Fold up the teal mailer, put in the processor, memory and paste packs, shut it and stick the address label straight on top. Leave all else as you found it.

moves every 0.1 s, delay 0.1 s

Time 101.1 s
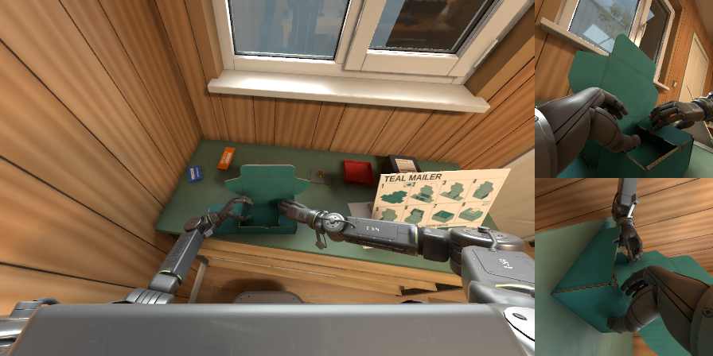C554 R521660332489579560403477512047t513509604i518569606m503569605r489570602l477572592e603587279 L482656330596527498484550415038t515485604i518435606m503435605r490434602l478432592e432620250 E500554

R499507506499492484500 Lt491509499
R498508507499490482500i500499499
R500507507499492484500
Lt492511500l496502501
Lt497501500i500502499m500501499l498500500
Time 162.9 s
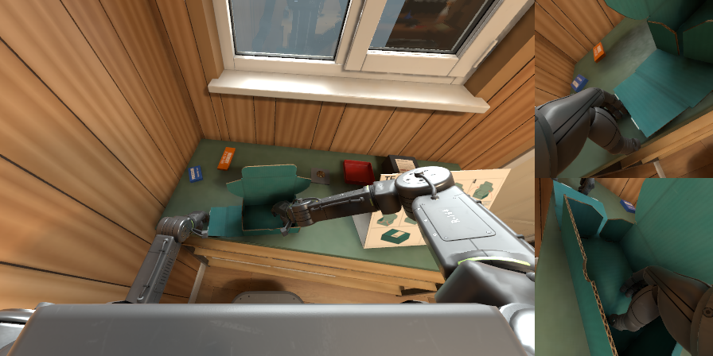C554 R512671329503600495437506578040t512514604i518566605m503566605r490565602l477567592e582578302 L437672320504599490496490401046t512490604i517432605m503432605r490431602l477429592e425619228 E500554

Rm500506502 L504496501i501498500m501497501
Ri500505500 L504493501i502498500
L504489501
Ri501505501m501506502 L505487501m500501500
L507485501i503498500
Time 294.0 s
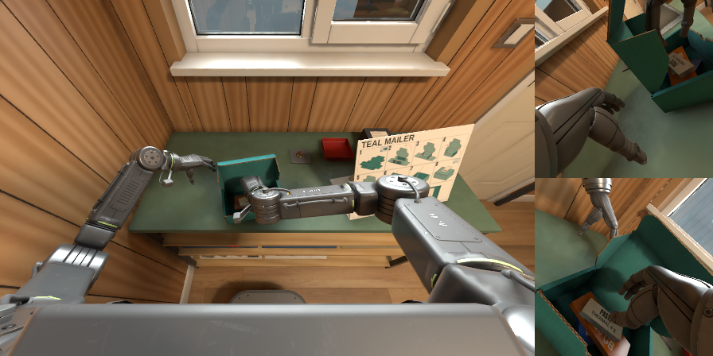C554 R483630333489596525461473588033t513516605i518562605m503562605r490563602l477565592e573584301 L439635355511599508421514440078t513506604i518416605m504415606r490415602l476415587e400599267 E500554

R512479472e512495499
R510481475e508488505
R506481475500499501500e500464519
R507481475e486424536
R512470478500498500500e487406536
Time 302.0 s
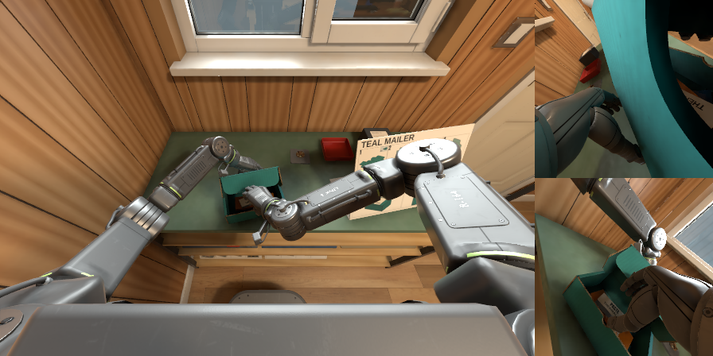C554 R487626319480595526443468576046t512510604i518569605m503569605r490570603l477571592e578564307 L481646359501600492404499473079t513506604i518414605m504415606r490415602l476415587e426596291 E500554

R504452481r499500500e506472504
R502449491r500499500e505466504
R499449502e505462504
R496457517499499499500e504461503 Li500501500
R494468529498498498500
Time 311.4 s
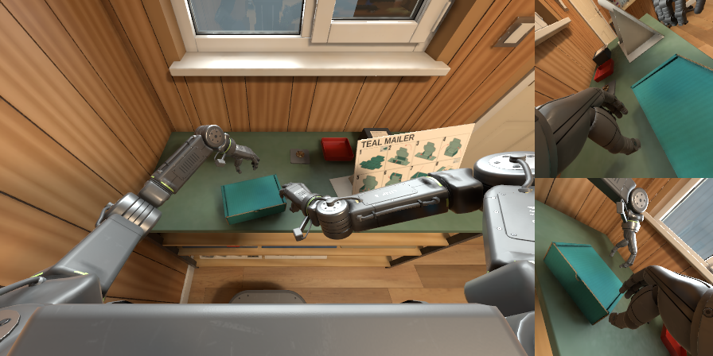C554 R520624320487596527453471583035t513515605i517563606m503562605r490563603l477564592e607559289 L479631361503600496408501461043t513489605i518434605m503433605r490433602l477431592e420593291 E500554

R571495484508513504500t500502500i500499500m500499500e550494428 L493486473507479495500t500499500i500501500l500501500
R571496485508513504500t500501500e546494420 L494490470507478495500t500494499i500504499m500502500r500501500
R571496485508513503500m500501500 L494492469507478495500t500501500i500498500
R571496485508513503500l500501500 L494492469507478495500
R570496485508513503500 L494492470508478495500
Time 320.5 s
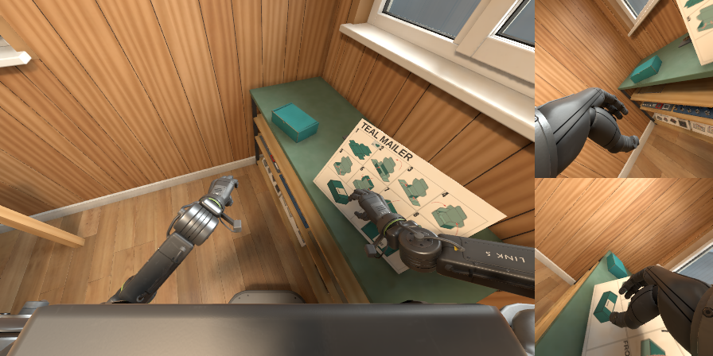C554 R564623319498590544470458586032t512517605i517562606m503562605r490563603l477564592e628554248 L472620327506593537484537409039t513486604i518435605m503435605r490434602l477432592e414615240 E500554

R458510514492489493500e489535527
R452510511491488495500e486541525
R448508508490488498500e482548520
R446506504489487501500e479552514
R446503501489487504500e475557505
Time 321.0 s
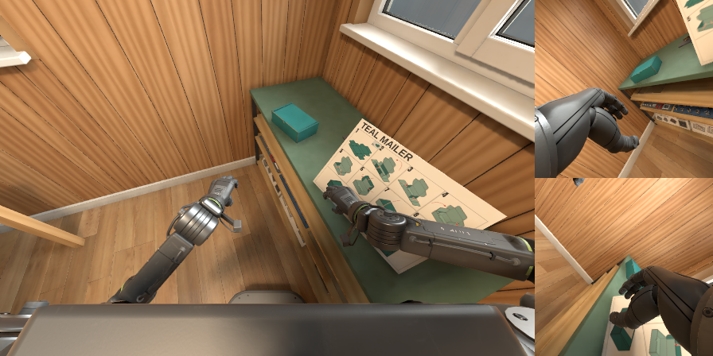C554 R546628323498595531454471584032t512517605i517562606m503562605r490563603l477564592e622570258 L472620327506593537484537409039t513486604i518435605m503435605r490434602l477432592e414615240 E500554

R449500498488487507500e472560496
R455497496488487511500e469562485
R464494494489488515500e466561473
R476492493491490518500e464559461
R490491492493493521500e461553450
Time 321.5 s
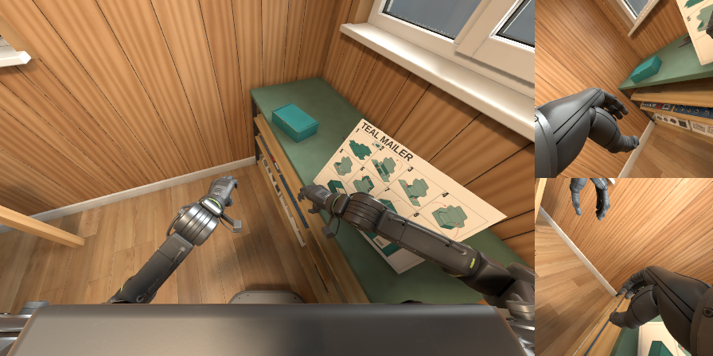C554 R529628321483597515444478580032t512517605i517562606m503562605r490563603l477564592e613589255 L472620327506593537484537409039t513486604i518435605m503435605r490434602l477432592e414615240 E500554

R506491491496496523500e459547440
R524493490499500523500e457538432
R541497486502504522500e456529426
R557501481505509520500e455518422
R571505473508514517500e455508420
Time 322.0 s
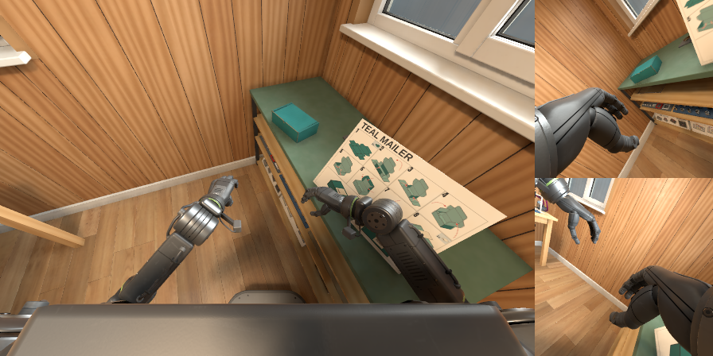C554 R533625317453588510450465579032t512517605i517562606m503562605r490563603l477564592e598607232 L472620327506593537484537409039t513486604i518435605m503435605r490434602l477432592e414615240 E500554

R581507464510518512500e456498420
R589508454511521506500e457488423
R592506444512523501500e458480427
R592503436511524496500e459473433
R588498430510524491500e462468439
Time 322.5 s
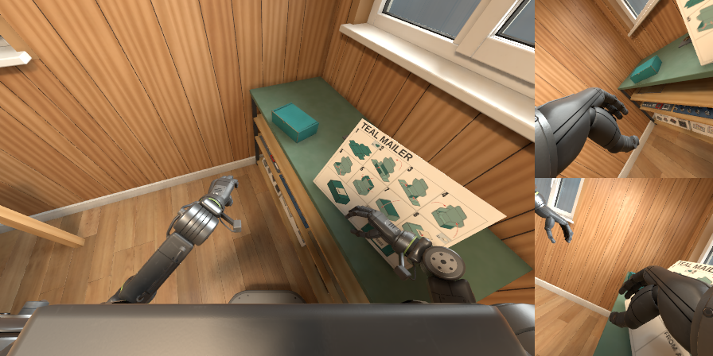C554 R566627303447578534476448582032t512517605i517562606m503562605r490563603l477564592e580607201 L472620327506593537484537409039t513486604i518435605m503435605r490434602l477432592e414615240 E500554

R582492427508523487500e464465447
R574487427507522484500e467464454
R564483431505519483500e471466462
R554481437504517484500e475468469
R543480446503513485500e479473476
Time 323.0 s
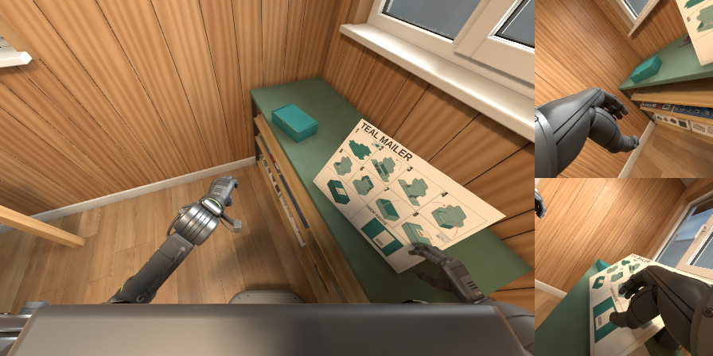C554 R598623276475580555491442581032t512517605i517562606m503562605r490563603l477564592e566594180 L472620327506593537484537409039t513486604i518435605m503435605r490434602l477432592e414615241 E500554

R533481457502510487500e483478482
R523485469501507490500e488484488
R514490482500505494500e493490493
R507495491e496495497
R503498497500501499500e499498499
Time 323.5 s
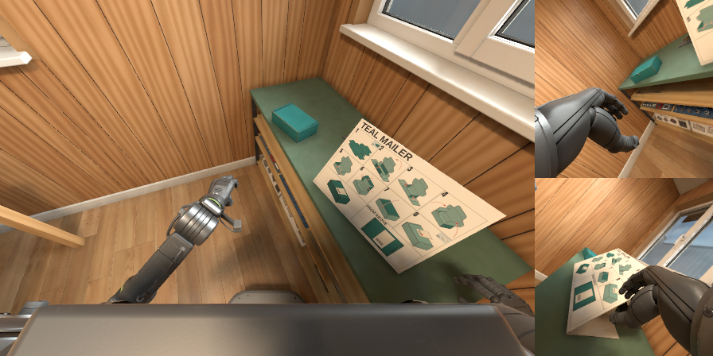C554 R610617261494581558493441581032t512517605i517562606m503562605r490563603l477564592e560584172 L472620327506593537484537409039t513486604i518435605m503435605r490434602l477432592e414616241 E500554

hold
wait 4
R499500501
R499500502
hold
R500500501
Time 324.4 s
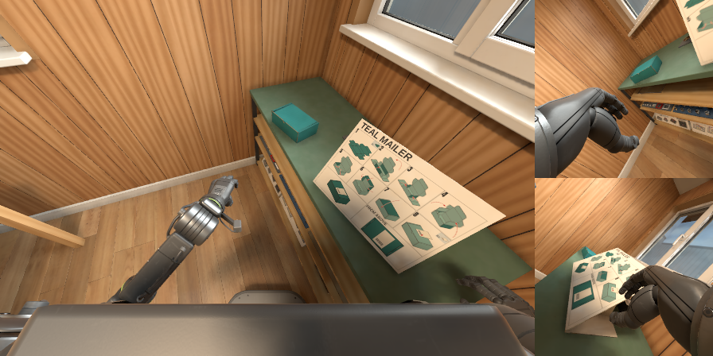C554 R610617261495581558493441581032t512517605i517562606m503562605r490563603l477564592e560584172 L472620327506593537484537409039t513486604i518435605m503435605r490434602l477432592e414616241 E500554

hold
hold
R512503505501499500500e509514510
R525505511502498500500e522521517
R541508518502497500500
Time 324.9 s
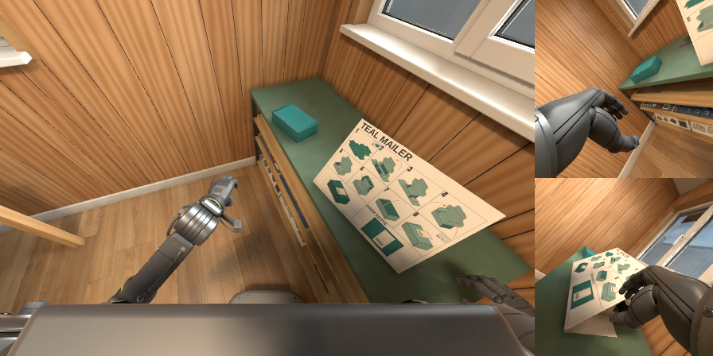C554 R612617262494581559492441580032t512517605i517562606m503562605r490563603l477564592e560585173 L472620327506593537484537409039t513486604i518435605m503435605r490434602l477432592e415615241 E500554

R551510522503497500500
R557512525503497500500
R559512526503497500500
R558511530503497500500
R555511534503497500500e555507544
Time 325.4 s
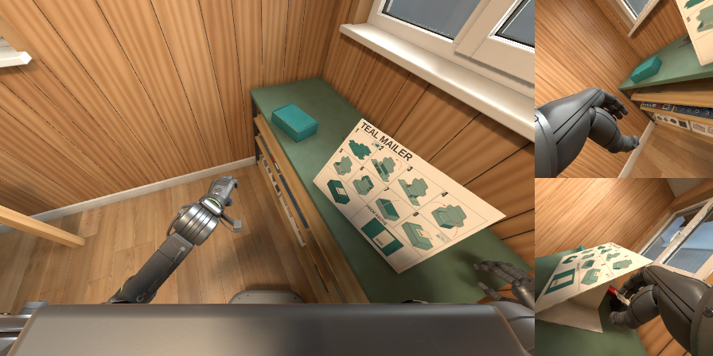C554 R632622270490578562489437577032t512517605i517562606m503562605r490563603l477564592e578594185 L472620327506593537484537409039t513486604i518435605m503435605r490434602l477432592e414615241 E500554

R546510540502497500500
R537508546502498499500
R526506551
R518505554501500499500
R512504556501500499500
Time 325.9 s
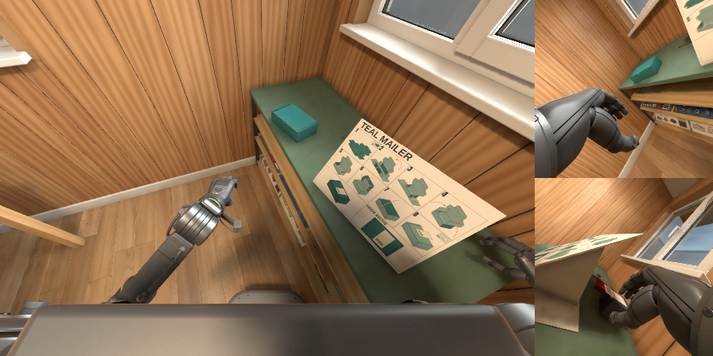C554 R648626290487576564486434574032t512517605i517562606m503562605r490563603l477564592e598597206 L472620327506593537484537409039t513486604i518435605m503435605r490434602l477432592e414615240 E500554

R509504556e521502542
R508504556501499499500e520500544
R507504555e518499545
R506503549e514499542
R505502540501500500500e511498536
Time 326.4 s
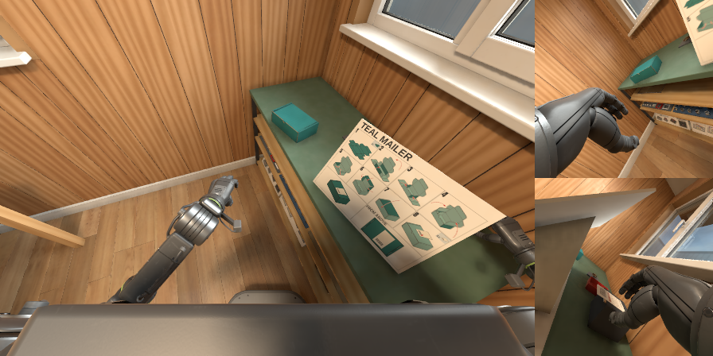C554 R652628310486575565485433573032t512517605i517562606m503562605r490563603l477564592e605598220 L472620327506593537484537409039t513486604i518435605m503435605r490434602l477432592e414615240 E500554

R503501526
R501500514
hold
hold
hold
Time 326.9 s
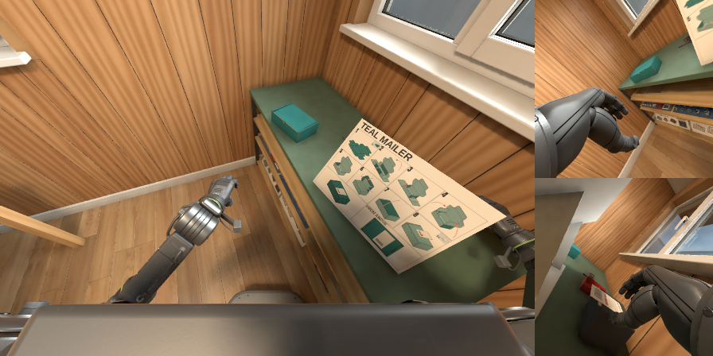C554 R653628318486574566485433573032t512517605i517562606m503562605r490563603l477564592e608598229 L472620327506593537484537409039t513486604i518435605m503435605r490434602l477432592e414615240 E500554

hold
hold
hold
R499499498
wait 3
R491506508505500501500
R484514517509499502500
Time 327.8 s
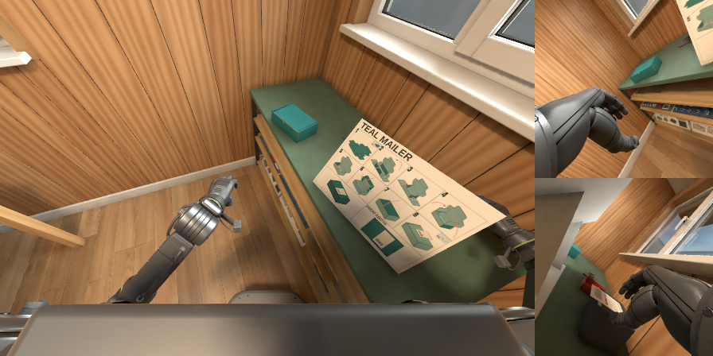C554 R652629319486573566485432572032t512517605i517562606m503562605r490563603l477564592e607598230 L472620327506593537484537409039t513486604i518435605m503435605r490434602l477432592e414615240 E500554

R477522525514499503500
R475525530515499503500
R476522531514499502500
R480516531511499502500
R485510529
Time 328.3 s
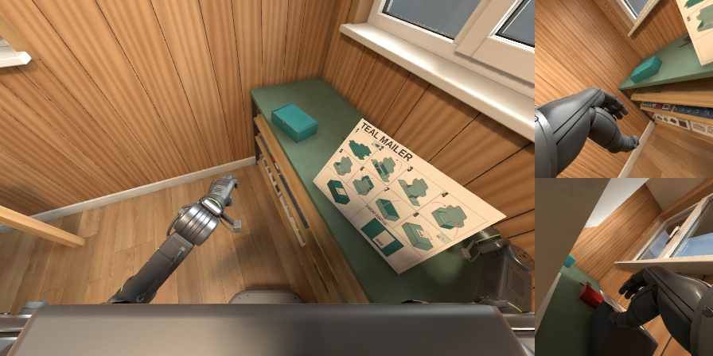C554 R644637330483560578487420558032t512517605i517562606m503562605r490563603l477564592e601605243 L472620327506593537484537409039t513486604i518435605m503435605r490434602l477432592e414615240 E500554

R488505528
R491502525
R493500522
R496500515
hold
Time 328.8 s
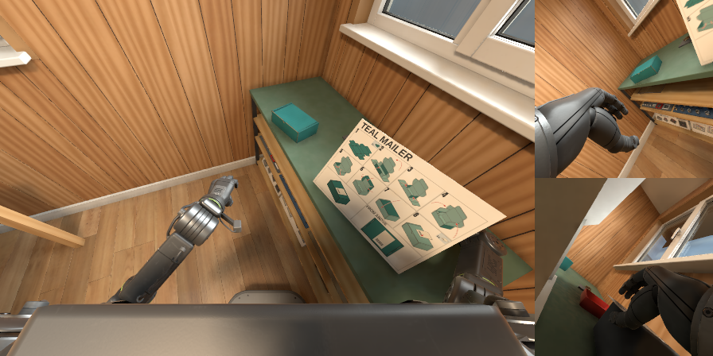C554 R641639340482557580487418556032t512517605i517562606m503562605r490563603l477564592e600604253 L472620327506593537484537409039t513486604i518435605m503435605r490434602l477432592e414615240 E500554

hold
hold
hold
Rt500503500i500496500m500498501r500496500l500498500
Rt500506500i500493500m500496501r500494500l500495500
Ri500493500m500495500r500494500
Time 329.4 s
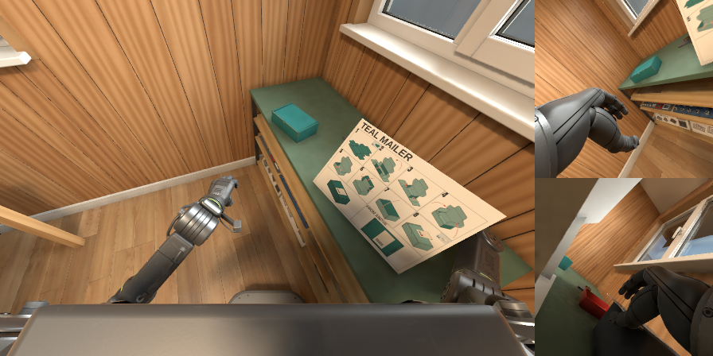C554 R641639341482558580487418556027t513520605i517558606m503560606r490559603l477562592e600604254 L472620327506593537484537409039t513486604i518435605m503435605r490434602l477432592e414615240 E500554

Rt500505500i500493500m500494500r500494500l500495500
Rt500504500i500493500m500494500r500494500l500495500
Rt500504500i500493500m500494500r500494500l500495500
Rt500505500i500493500m500494500r500494500l500495500
Rt500505500i500493500m500494500r500494500l500495500
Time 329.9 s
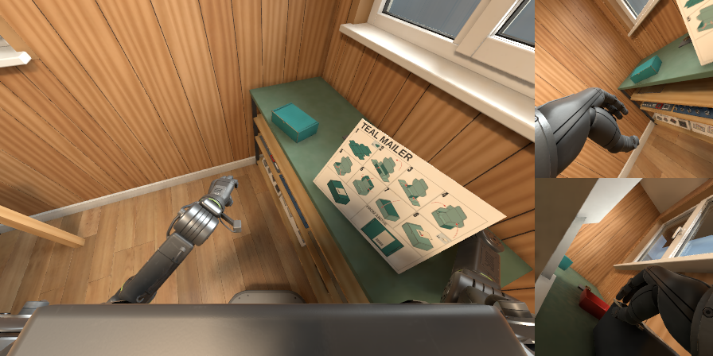C554 R641639341482558580487418556010t513527605i517547606m503551606r490550603l477554592e600604254 L472620327506593537484537409039t513486604i518435605m503435605r490434602l477432592e414615240 E500554

Rt500505500i500494499m500494500r500494499l500495500
Rm500494500r500494499l500495500
Rt500508498i500494498m500498499r500493500l500493500
Rt502522491i499489495m500496497r500494500l500490500
Rt504532483i498483492m501494495
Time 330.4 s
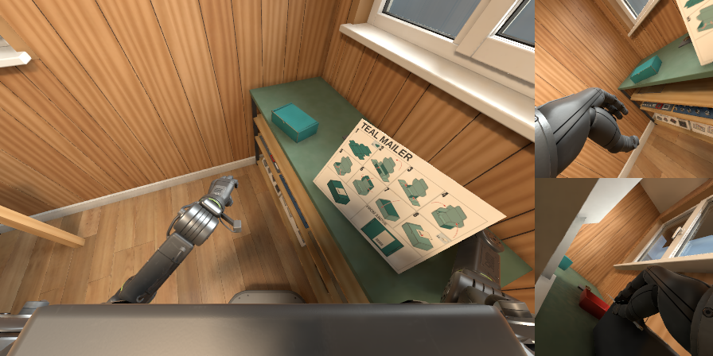C554 R641639341482557580488418556002t513529605i518542605m503544605r489541603l477546592e600604254 L472620327506593537484537409039t513486604i518435605m503435605r490434602l477432592e414615240 E500554

Rt505534480i498481490m501493495r501494497
Rt505532482m501494497
Ri498480490m500494497r502494497
Rt504528484r502493496
Ri498480489
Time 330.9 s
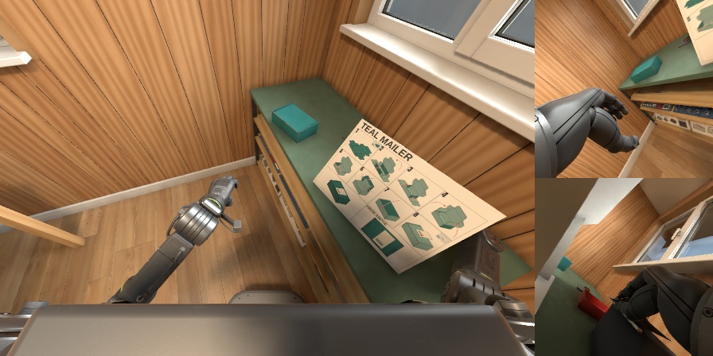C554 R641638341482557580487418555000t513534603i517543606m504543603r489541603l477539592e600604254 L472620327506593537484537409039t513486604i518435605m503435605r490434602l477432592e414615240 E500554

hold
hold
R500498499
R500494499
R501489500
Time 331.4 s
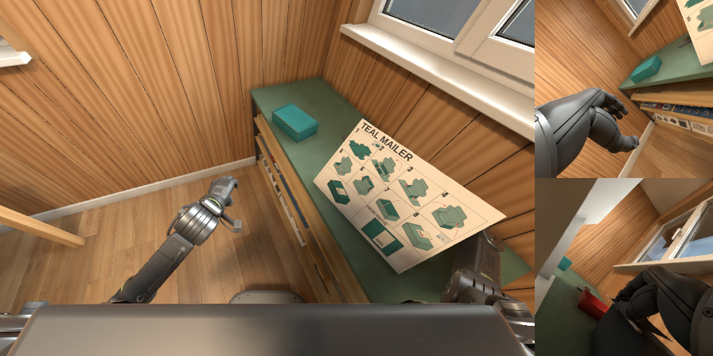C554 R641637341482557580487418556000t513534603i518542605m504542603r489540602l477539592e600604253 L472620327506593537484537409039t513486604i518435605m503435605r490434602l477432592e414615240 E500554

R501485500
R502480500
R502475500t503526485i498479489m500496498
R502469500e505498485
R503463500e507497484
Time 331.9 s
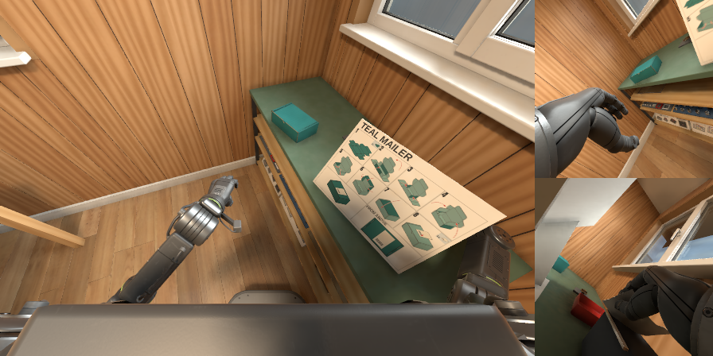C554 R642630341482558580487418556000t514536603i517543606m503541603r490538601l477539592e601604249 L472620327506593537484537409039t513486604i518435605m503435605r490434602l477432592e414615240 E500554

R503459500501500500500e509495484
R504457499t502525486i498477488r501496498
R506458493
R511460485
R516464473
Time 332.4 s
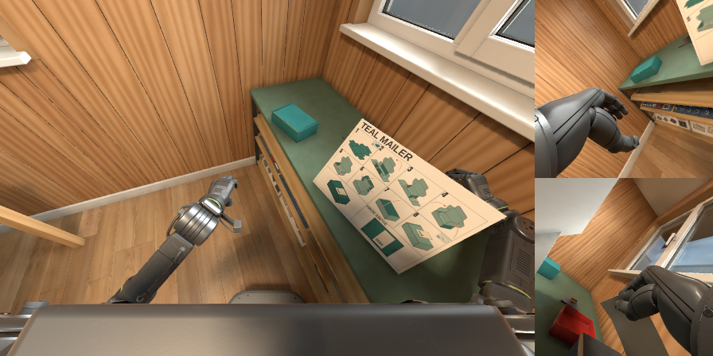C554 R644616341482558580487418556000t514535603i518543606m503541603r490538601l477539592e603602244 L472620327506593537484537409039t513486604i518435605m503435605r490434602l477432592e414615240 E500554

R521465464
R522462461
R520456464e514483473
R514449471e515481475
R508443479e515480478
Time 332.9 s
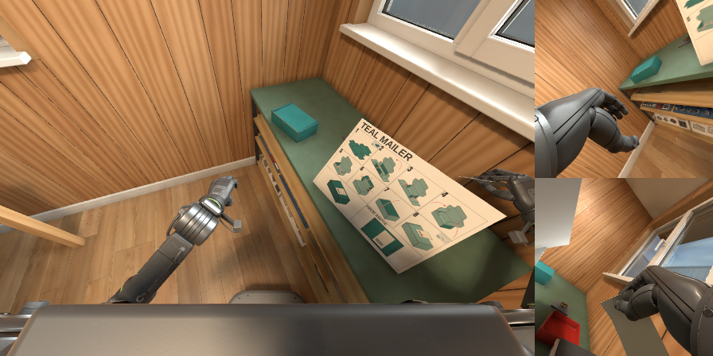C554 R652601328482557580488418556000t514535603i518543606m503541603r490538601l477539592e608598234 L472620327506593537484537409039t513486604i518435605m503435605r490434602l477432592e414615240 E500554

R502439486e514479482
R497437491e513479485
R493438496t501525487e512480489
R490441499e512480492
R488448501e511482494
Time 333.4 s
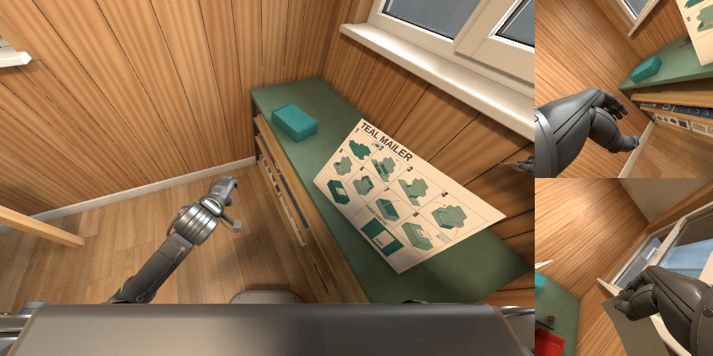C554 R653577323482558580487418556000t514535603i518543606m503541603r490538601l477539592e614589227 L472620327506593537484537409039t513486604i518435605m503435605r490434602l477432592e414615240 E500554

R489455501
R490463501
R492472501
R495482500
hold
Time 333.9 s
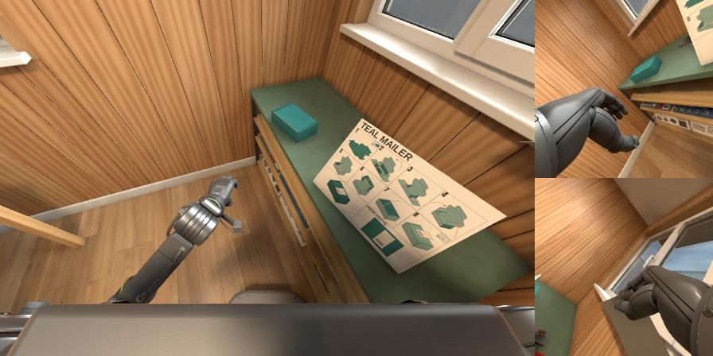C554 R649562324482558580487418556000t514535603i518543606m503541603r490538601l477539592e618583225 L472620327506593537484537409039t513486604i518435605m503435605r490434602l477432592e414615240 E500554

hold
hold
hold
hold
Rt500525487m501497499r501495497 B502502498
B505507493
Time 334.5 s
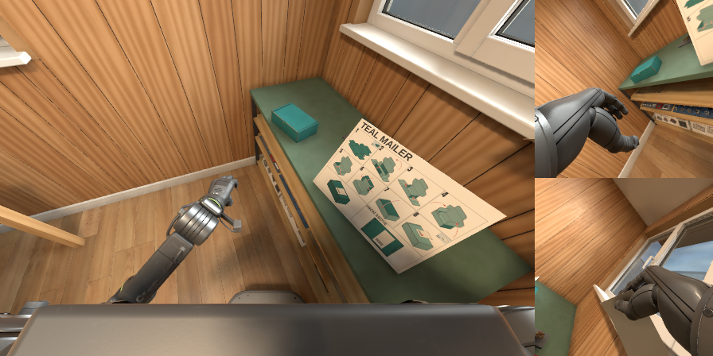C554 R649560324482557580488418556000t514535603i518543606m503541603r490538601l477539592e618583225 L471620327506593537484537409039t513486604i518435605m503435605r490434602l477432592e414615241 E500554

B509512488
R496498501 B513516483
B518521479
B521525474
B525529470
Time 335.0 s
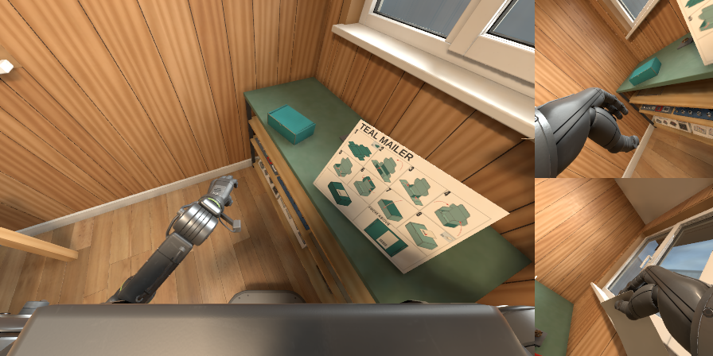C554 R649560324482557580487418556000t514535603i518543606m504542604r490538601l477539592e619583225 L471620327506593537484537409039t513486604i518435605m503435605r490434602l477432592e415615239 E500554

B528533466
B531537461
B534541458
B537544455
B540546452
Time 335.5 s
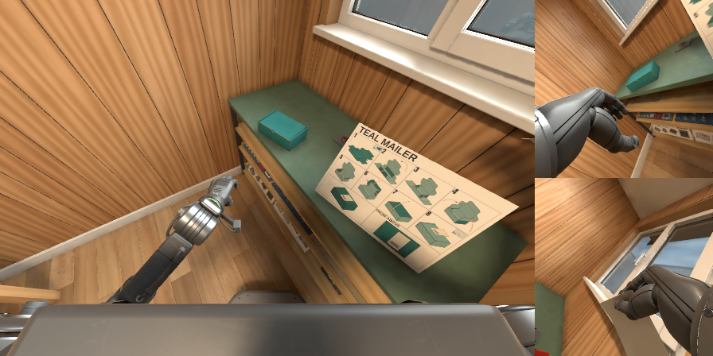C554 R649560324482557580487418556000t514535603i518543606m504542604r490538601l477539592e618583225 L471620327506593537484537409039t513486604i518435605m503435605r490434602l477432592e414615241 E500554

B542548449
B544551446
B546552444
Rt499524487i497476487 B548554443
B548555443
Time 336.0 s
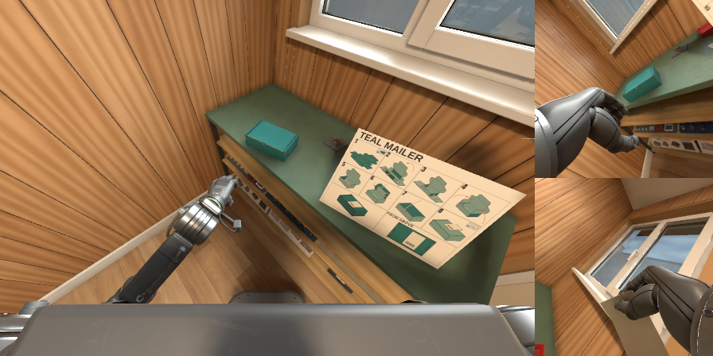C554 R649560324482557580487418556000t513535603i518543606m504542604r490538601l477539592e618583225 L472620327506593537484537409039t513486604i518435605m503435605r490434602l477432592e414615241 E500554

B548555442
B549555441
B549555441
B548555442
L499500500 B547554443
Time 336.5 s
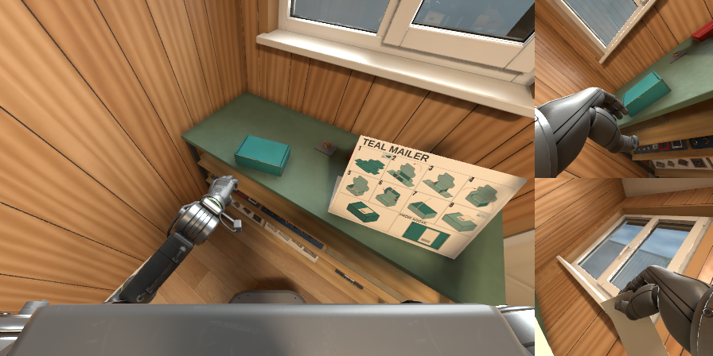C554 R649560324482557580487418556000t513535603i518543606m504541604r490538601l477539592e618583225 L472620327506593537484537409039t513486604i518435605m503435605r490434602l477432592e414615240 E500554

B546552445
B544551447
B542549449
B540546451
B538543454
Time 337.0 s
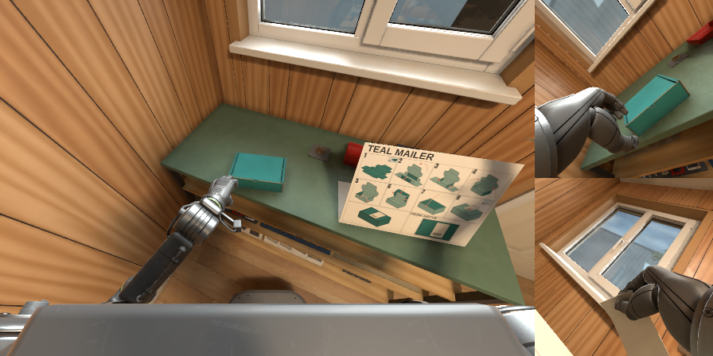C554 R649560324482557580487418556000t513535603i518543606m504541604r490538601l477539592e618583225 L472620327506593537484537409039t513486604i518435605m503435605r490434602l477432592e415615240 E500554

B535541457
B532538461
B529534465
B525529469
B521525473
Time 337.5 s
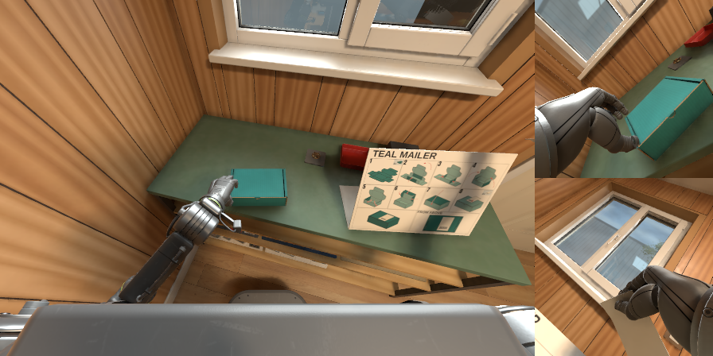C554 R649560324482557580487418556000t513535603i518543606m504541604r490538601l477539592e620583225 L472620327506593537484537409039t513486604i518435605m503435605r490434602l477432592e416615238 E500554

B517521478
B514517483
B510512488
B506508493
hold
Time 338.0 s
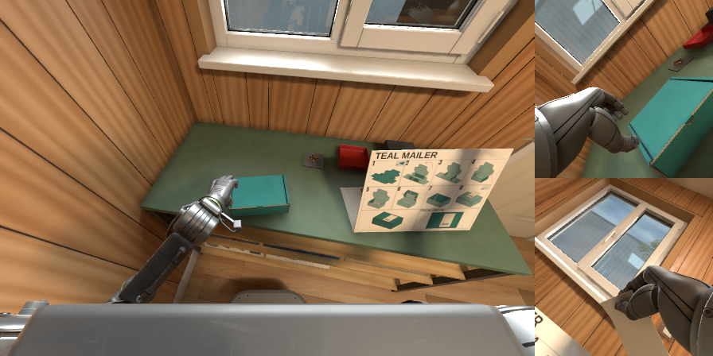C554 R649560324482557580487418556000t513535603i518543606m504541604r490538601l477539592e619583224 L472620327506593537484537409039t513486604i518435605m503435605r490434602l477432592e415615239 E500554

hold
hold
hold
hold
hold
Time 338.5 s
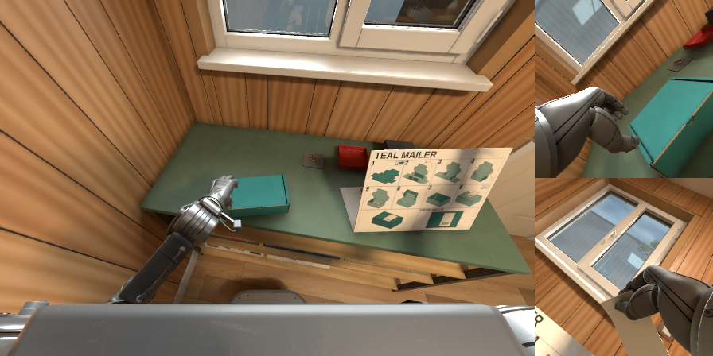C554 R649560324482557580487418556000t513535603i518543606m504541604r490538601l477539592e618582225 L471620327506593537484537409039t513486604i518435605m503435605r490434602l477432592e414615240 E500554

hold
hold
R497499499 L499500501500501500500i500501500r500501500
R485499501500496500500t499523488r501494496 L498502510496505501500t500496500i500505500m500505500r500505500l500504500
R470499504500492500500 L496504521493509503500r500505500
R454500508501488500500 L494506531490513504500t500496500i500505500m500504500r500506500l500504500
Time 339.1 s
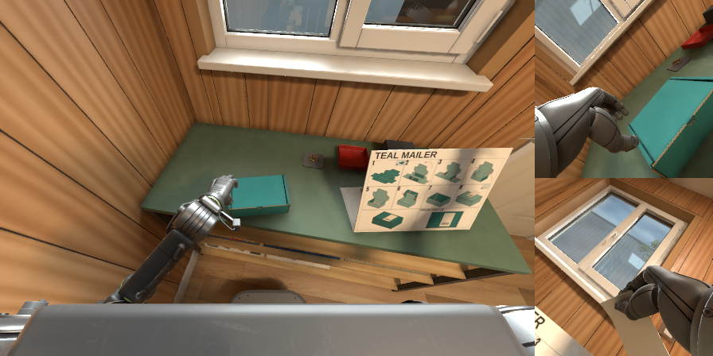C554 R647560324481557580486418556000t513535603i518543606m504541603r489538601l477539592e618583225 L471621329506593535481535408034t513484604i517438605m503437605r490437602l477435592e413615242 E500554

R444500510501485501500r503494497e496507501 L493506536488515504500t500497500i500505500m500504500r500506500l500504500
R437501511501483501500e497506502 L492506538487516504500t500497500i500505500m500504500r500506500l500504500
R434500511501482501500e498504504 L493506538487516504500t500497500i500505500m500504500r500506500l500504500
R432500511501482501500m500498499r500496497e499504506 L493505536488515503500t500496500i500505500m500504500r500506500l500505500
R432500511501482501500e500503509 L494504531490513503500t500496500i500505500m500504500r500506500l500505500
